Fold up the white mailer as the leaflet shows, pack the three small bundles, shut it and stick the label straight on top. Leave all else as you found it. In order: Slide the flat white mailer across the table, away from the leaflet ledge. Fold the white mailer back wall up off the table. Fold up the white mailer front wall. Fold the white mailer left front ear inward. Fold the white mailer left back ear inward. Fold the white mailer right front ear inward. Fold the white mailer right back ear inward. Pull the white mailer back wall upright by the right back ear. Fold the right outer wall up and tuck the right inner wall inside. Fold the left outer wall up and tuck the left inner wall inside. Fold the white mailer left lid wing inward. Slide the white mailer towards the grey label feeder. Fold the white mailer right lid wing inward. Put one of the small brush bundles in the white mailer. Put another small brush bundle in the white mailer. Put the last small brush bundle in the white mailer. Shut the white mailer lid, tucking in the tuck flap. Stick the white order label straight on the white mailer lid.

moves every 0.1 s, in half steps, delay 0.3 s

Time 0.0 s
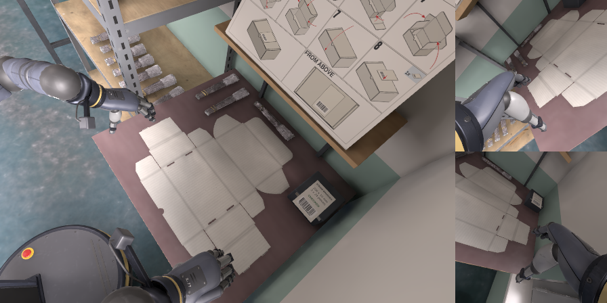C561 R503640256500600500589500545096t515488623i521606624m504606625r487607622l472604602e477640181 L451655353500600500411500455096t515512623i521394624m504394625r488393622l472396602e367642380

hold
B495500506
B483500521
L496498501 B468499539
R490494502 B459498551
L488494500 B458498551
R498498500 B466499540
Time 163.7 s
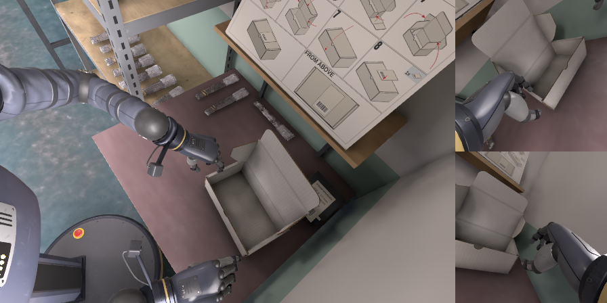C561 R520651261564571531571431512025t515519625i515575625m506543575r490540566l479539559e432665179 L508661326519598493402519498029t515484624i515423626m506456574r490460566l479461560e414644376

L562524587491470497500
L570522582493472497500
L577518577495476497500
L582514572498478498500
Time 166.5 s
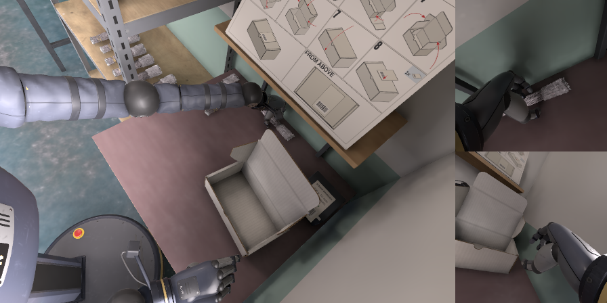C561 R519651261564570531571431512025t515519625i515575625m506543575r490540566l479539559e432665179 L569681383521597490424510436026t515482624i515426625m506456574r490460566l479461560e463627354

hold
Lt500500501
Lt500494500i500506499m500500499l500500499
Lt501488498i501512497m500500497r500500497l500500498
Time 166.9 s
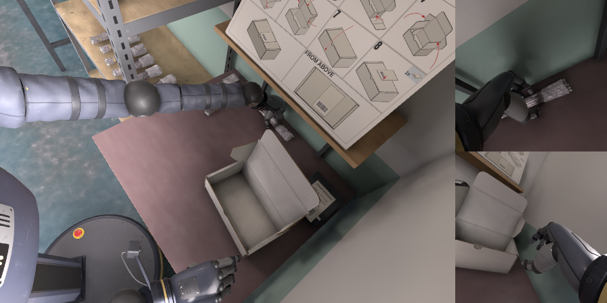C561 R519651261564570531571431512025t515519625i515575625m506543575r490540566l479539559e432665179 L569681383521597490424510436023t515482624i515431626m506456574r490460566l479461560e463627354

Lt501481496i502517495l500500497
Lt501482496i502514496m500500497r500500497
Lt501483497m500500497r500500497l501500497
Lm500500497r500500497
Lm500500497r500500497l501499498
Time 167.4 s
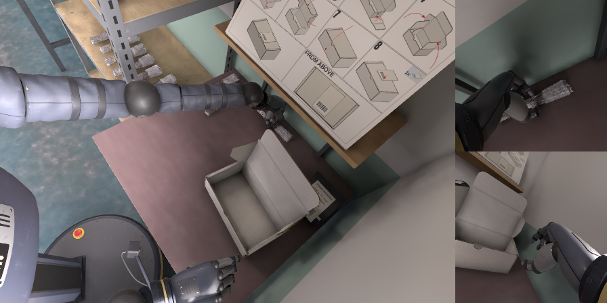C561 R519651261564570531571431512025t515519625i515575625m506543575r490540566l479539559e432665179 L569681383521597490424510436017t515479624i516438624m507456571r490460563l479461557e463627354

Lt501488498i501507498m500500497r500500497l500500498
Lt500494499i500502499m500500497r500499498l500499499
Lm500500499r499498500
Lm500500501l500499501
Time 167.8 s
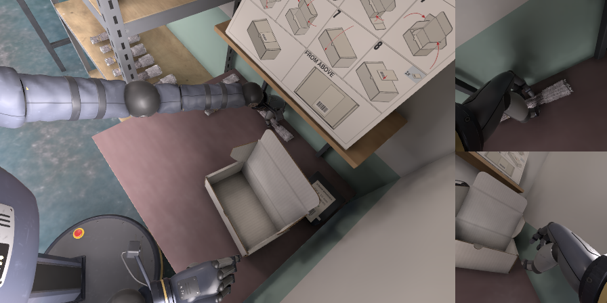C561 R519651261564570531571431512025t515519625i515575625m506543575r490540566l479539559e432665179 L569681383521597490424510436016t515479624i516439624m507456568r490460560l479461555e463627354

Lm500500502r500499502
L498512502m500500502l500500501
L498506502r500500501
L498498502
L498490502
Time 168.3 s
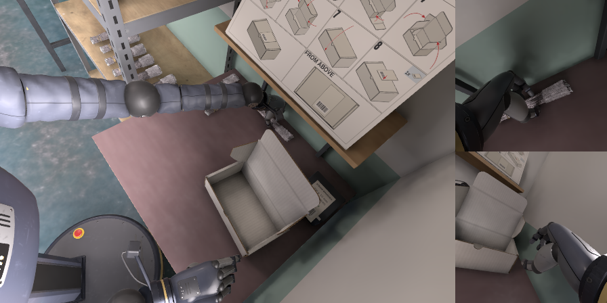C561 R519651261564570531571431512025t515519625i515575625m506543575r490540566l479539559e432665179 L569681383521597490424510436017t515479624i515437624m507456567r490459560l479460554e463627354

L496480503
L496468501i500504500
L496468501t500496500i500503500r500500499
Lt500495500i500504500m500500499r500500498l500500499
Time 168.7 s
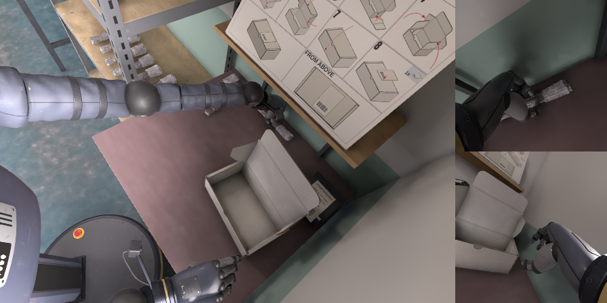C561 R520651261564571531571431512025t515519625i515575625m506543575r490540566l479539559e432665179 L569680383521597490424510435014t515476624i516438624m507456568r490459561l478460555e462628355

Lt500499501i500499502m499500507r500501506l500501505
Lt500499501i500499502
Lt500498501i500501501
Lt500496500i500505500
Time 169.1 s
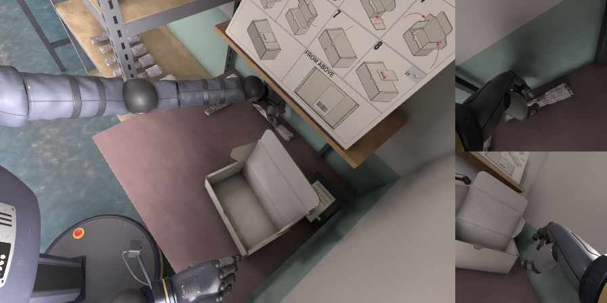C561 R520651261564571531571431512025t515519625i515575625m506543575r490540566l479539559e432665179 L568675384521597491424510435006t515471623i516442624m507456568r490459560l478460554e460628357

Lt500495500i501505500
Lt500495500i501505500
Li501505499
Lt500496500
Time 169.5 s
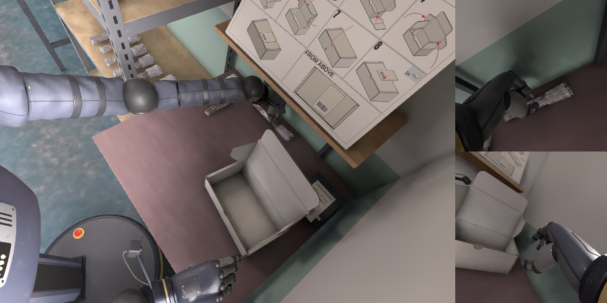C561 R520651261564571531571431512025t515519625i515575625m506543575r490540566l479539559e432665179 L568675384521597491424510435004t515468624i516443626m506456574r490460566l478461560e460628357

Lt500502500i499496500
L500502500498498500500t500509500i498485500
Lt500503500i499492500
L500504502496498503500t500508500i499489500
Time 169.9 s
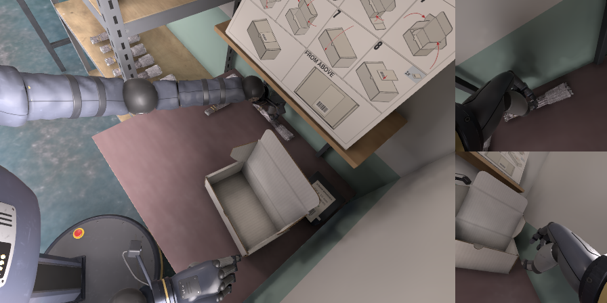C561 R520651261564571531571431512025t515519625i515575625m506543575r490540566l479539559e432665179 L568675384521597491424510435000t515463624i517449625m506456575r490460566l478461560e460628357

L502504502496498503500t499503500i499495500
L502504500496498501500t499508500i499491500
L500504500496498501500t500503500i500496500
L500504500496496503500t500507500i500493500
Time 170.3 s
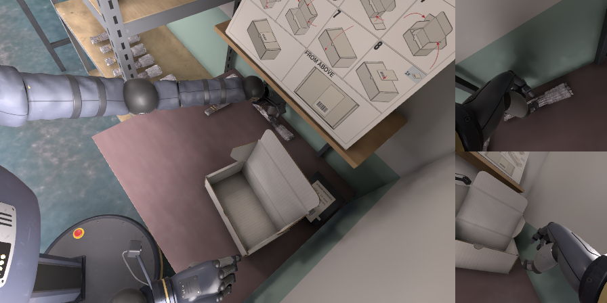C561 R520651261564571531571431512025t515519625i515575625m506543575r490540566l479539559e432665179 L568676384520597489425508434007t515469624i516438625m506456575r490460566l478461560e461628356

L502504500496496503500t501504500i500497500
L502504500496498501500t500507500i499494500
L502504500496498501500
L500514500
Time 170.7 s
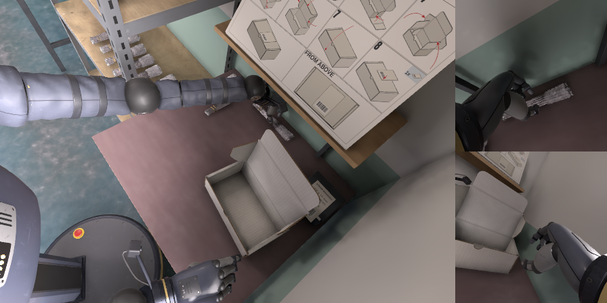C561 R520651261564571531571431512025t515519625i515575625m506543575r490540566l479539559e432665179 L569677384519597487426505433017t515476624i516430625m506456575r490460566l478461560e463626356

L500522500
L500528500i500499500
L500524500
L500514500
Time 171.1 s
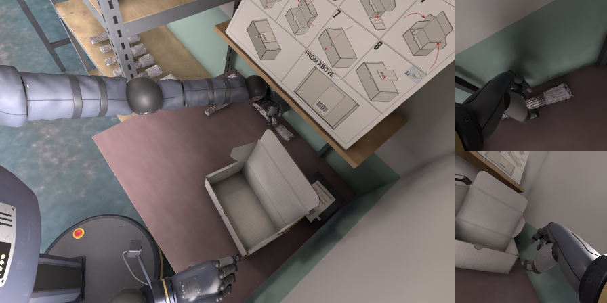C561 R520651261564571531571431512025t515519625i515575625m506543575r490540566l479539559e432665179 L569678384519597484427503431026t515482624i515425625m506456575r490460566l478461560e464625354

L498514500498500502500
hold
L500512500
Lt500496500i500504500
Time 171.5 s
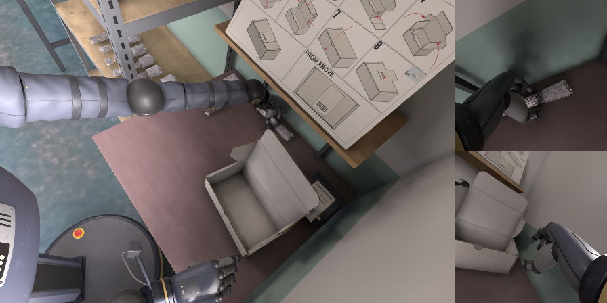C561 R519651261564570531571431512025t515519625i515575625m506543575r490540566l479539559e432665179 L569682384519597484427503431027t515483624i515424625m506456575r490460566l478461560e465624353

Lt500495500m500500499r500500499
Lt501488499i501511499m500500497r500500497l501500498
L500510500t501480496i502517496m500500497l501500497
Lt501478495i502518495m500500497r500500497
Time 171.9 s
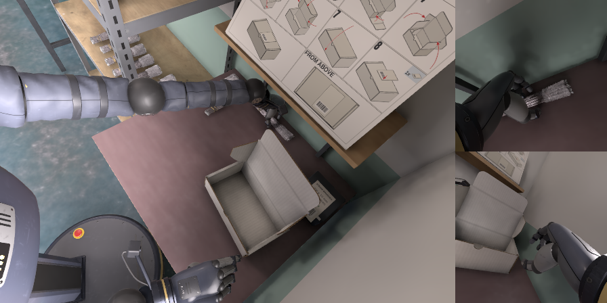C561 R519651261564570531571431512025t515519625i515575625m506543575r490540566l479539559e432665179 L569682384518597484427502432027t515482624i515425625m506456575r490460566l478461560e466623353

Lt499503501i499494501m500500502r500500502l500500502
Lt500501501i500498501
Lt501493499i501507499m500500501r500500501l500500501
Lt501485496i502517496m500500497r500500497l500500497
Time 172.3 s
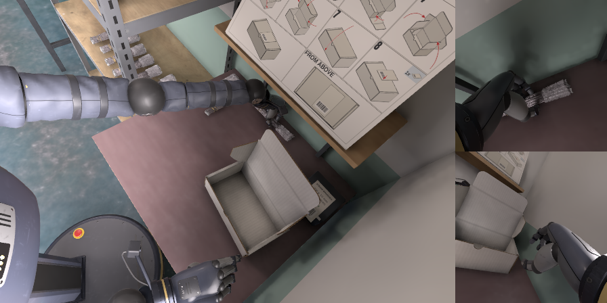C561 R519651261564571531571431512025t515519625i515575625m506543575r490540566l479539559e432665179 L569682383518597483427502432015t515475623i516433624m506456571r490460563l479461557e466623353

Lt501482495i502518495l501500497
Lt501480495i502517495m500500497r500500497l501499497
Lt501481495m500500497r500500497l501499498
Li502517495m500500497l500500498
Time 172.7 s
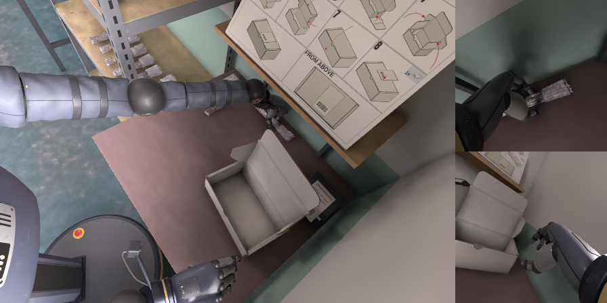C561 R519651261564570531571431512025t515519625i515575625m506543575r490540566l479539559e432665179 L569682383518597484427502432016t516475624i516433625m506456572r490460564l479461558e466623353

Lm500500497r500500497l500500498
hold
Lm500500497r500499497l500499498
L500508502
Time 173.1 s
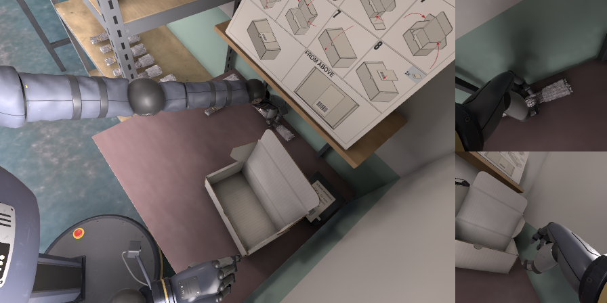C561 R519651261564570531571431512025t515519625i515575625m506543575r490540566l479539559e432665179 L569682383518597484427502432015t516475624i516433625m506456568r490460561l479460555e466623353

L500502502
L500496500m500499498r499499499l500499499
L498490502
L498482500
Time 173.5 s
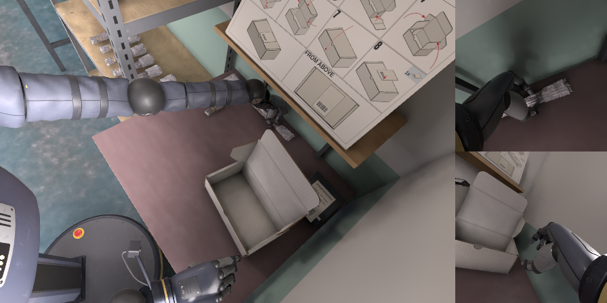C561 R519651261564570531571431512025t515519625i515575625m506543575r490540566l479539559e432665179 L569682383518597484427502431015t516475624i515433625m506456565r490459557l479459552e466623353

L498472500t501481495r500499499l500500499
L496464503
L497476505
L498492502
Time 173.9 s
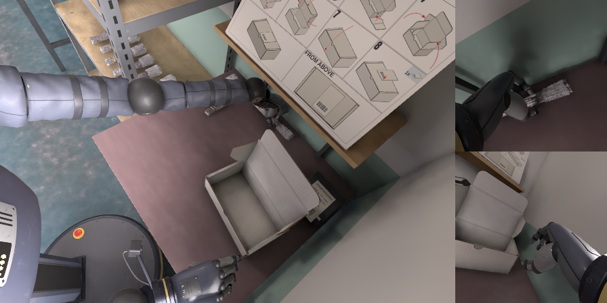C561 R520651261564571531571431512025t515519625i515575625m506543575r490540566l479539559e432665179 L569679384518597484427502431015t515475624i515433625m506455563r490458557l478458552e464624354

hold
hold
hold
hold
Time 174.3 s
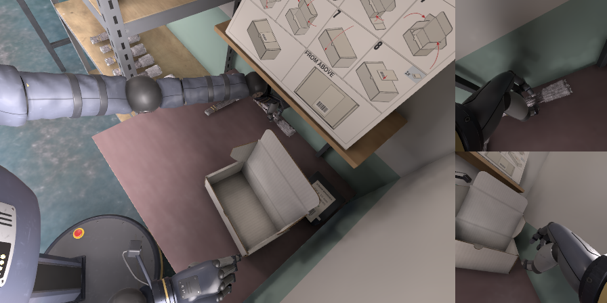C561 R520651261564571531571431512025t515519625i515575625m506543575r490540566l479539559e432665179 L568675384518597484427502431015t515474624i515433625m506455563r490458556l478458551e463625356

L498498498
L496496499
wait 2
L495500497
L469500485
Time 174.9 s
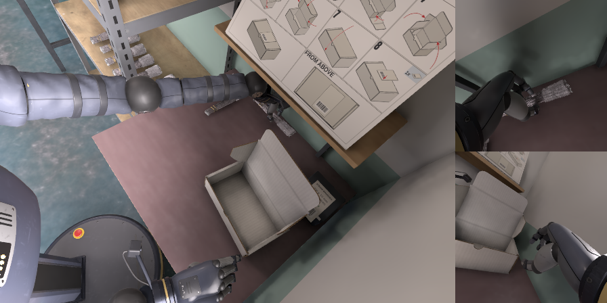C561 R520651261564571531571431512025t515519625i515575625m506543575r490540566l479539559e432665179 L568675384518597484427502431015t515474624i515433625m506455563r490458556l478458551e463626356

L441500473498500502500
L422500466496500503500
L413498461494500503500
L408496458495500505500e416542531
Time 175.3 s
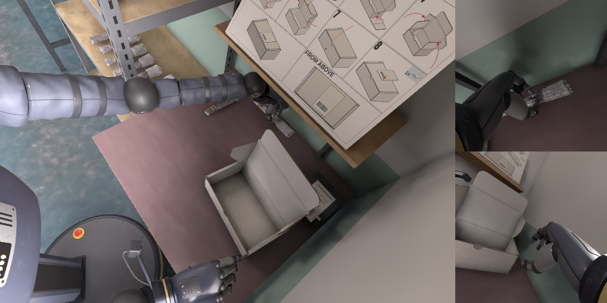C561 R520651261563571531571431512025t515519625i515575625m506543575r490540566l479539559e432665179 L565675382518597484427502431015t515474624i515433625m506455563r490458556l478458551e459629358

L408490456495502505500e420532531
L408486456e423526526
L408482458497502505500
L410478457495502505500
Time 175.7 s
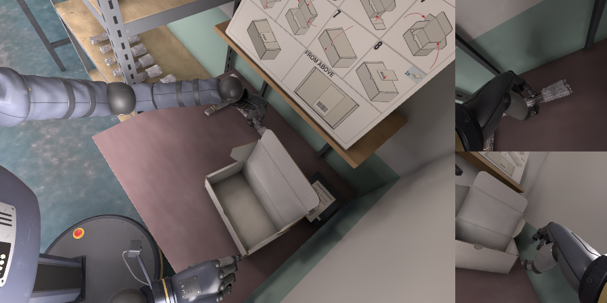C561 R520651261564571531571431512025t515519625i515575625m506543575r490540566l479539559e432664179 L547674374516597482428499431015t515474624i515433625m506455563r490458556l478458551e441641364

L412474455
L416468453496504503500
L421462448
L430460438498504500500
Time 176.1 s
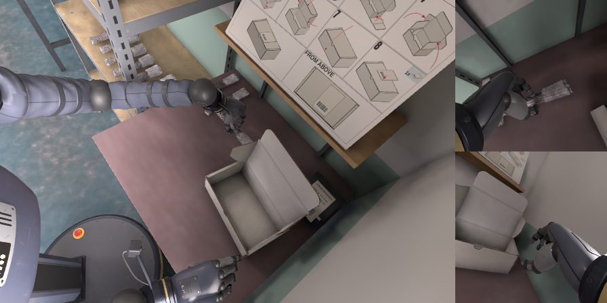C561 R520651261564571531571431512025t515519625i515575625m506543575r490540566l479539559e432664179 L527671365514597479427496432015t515474624i515433625m506455563r490458556l478458551e425646369

L440460428500506498500
L457462420502508498500
L477468408503508495500e529512479
L501476403505506495500e549516466
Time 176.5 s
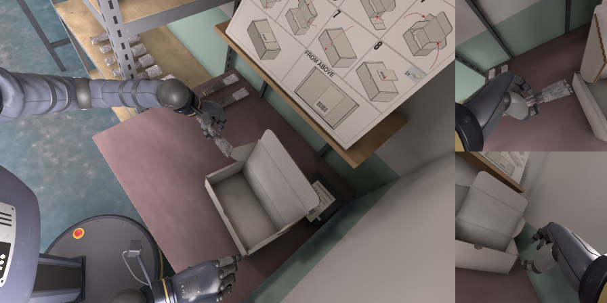C561 R520651261564571531571431512025t515519625i515575625m506543575r490540566l479539559e432664179 L510663353514597478425495434015t515474624i515433625m506455563r490458556l478458551e414648371

L521484402505506495500e564518454
L537490403505506493500e570516444
L546498408505506493500e570512440
L553500413505504493500e567508439
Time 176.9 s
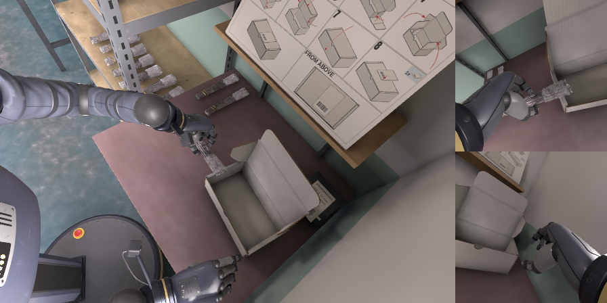C561 R519651261564571531571431512025t515519625i515575625m506543575r490540566l479539559e432665179 L504656334516597480422500437015t515474624i515433625m506455563r490458556l478458551e419650367

L558500418505504493500e565502439
L563502421505504493500e561496440
L567502423505504493500e559490440
L559500436505502493500
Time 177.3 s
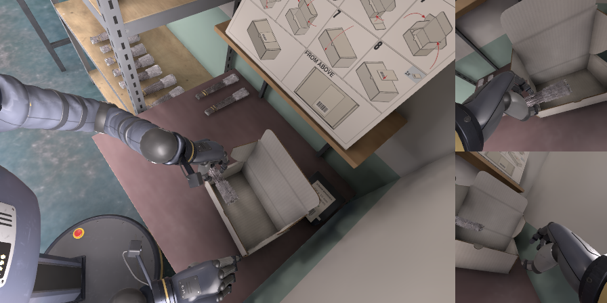C561 R520651261564571531571431512025t515519625i515575625m506543575r490540566l479539559e432665179 L514655314520597483420506440015t515474624i515433625m506455563r490458556l478458551e434653354

L540500457503502495500
L521500477
hold
L500500500t502481495r500499500
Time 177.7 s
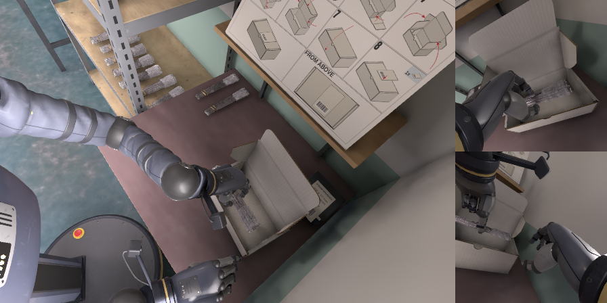C561 R520651261564571531571431512025t515519625i515575625m506543575r490540566l479539559e432665179 L528655298524596487419512443015t515474624i515433625m506455563r490458556l478458551e447651341

hold
hold
L522530513497502505500
L540560524493502509500
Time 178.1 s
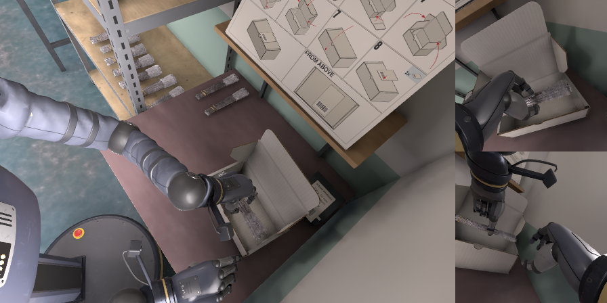C561 R520651261564571531571431512025t515519625i515575625m506543575r490540566l479539559e432665179 L531656295525596487419513443015t515474624i515433625m506455563r490457556l478458551e449651339

L536574523494502511500
L520574513495502509500
L509568505497502505500e485508504
L504560501496502503500
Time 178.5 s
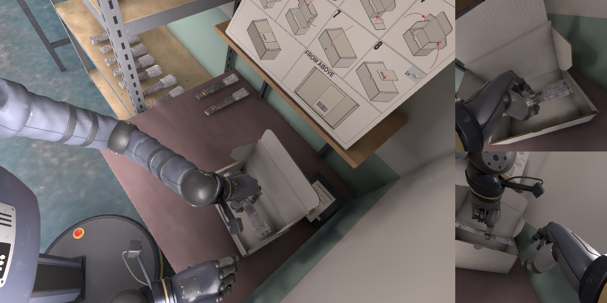C561 R520651261564571531571431512025t515519625i515575625m506543575r490540566l479539559e432665179 L537666298519597484417507444015t515474624i515433625m506455563r490457556l478458551e448652339

L502548502
L500534502t502486496i502513496
L498516500t501495499i501505499
Lt500501500i500499500
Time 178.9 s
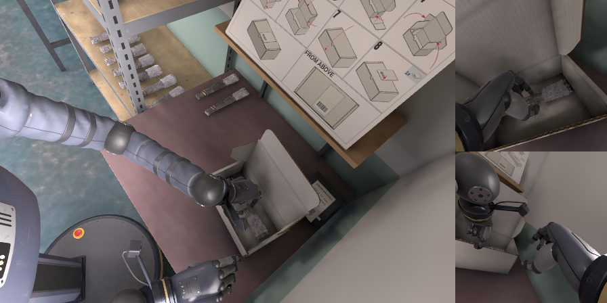C561 R520651261564571531571431512025t515519625i515575625m506543575r490540566l479539559e432664179 L538678299516597481416503445015t515474624i515433625m506455563r490457556l478458551e445653339

Lt499503500i500498500
Lt499504500i500498500
Lt499505500i500497500
L500502500t499507500i500496500m500501505r500502503l501501504
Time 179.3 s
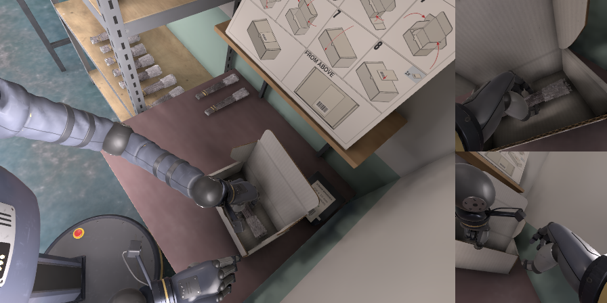C561 R520651261564571531571431512025t515519625i515575625m506543575r490540566l479539559e432664179 L538681299516597481416503445018t516475624i515430625m506455563r490457556l478458551e444654339

Lt499507501m500502507r500503504l500501503
Lt499507501m500502507r500501505l501502506
Li500499500m500500506r500501503l500501503
Lm500499505l500500503
Lt500504501r500500502l500500502
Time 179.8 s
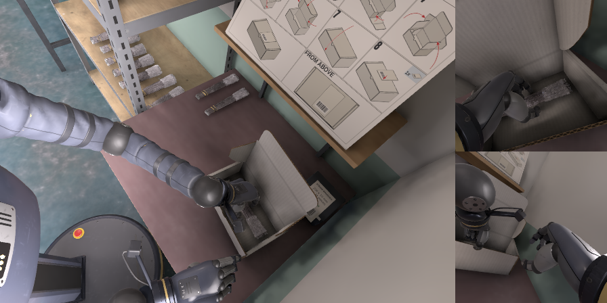C561 R520651261564571531571431512025t515519625i515575625m506543575r490540566l479539559e432664179 L538681299516597481417503445023t515479624i515426625m506457567r490459559l478459553e444654339

Lr500500502
Lt499503500r500500502
Lt499502500r500500502l501500501
Lr500500502
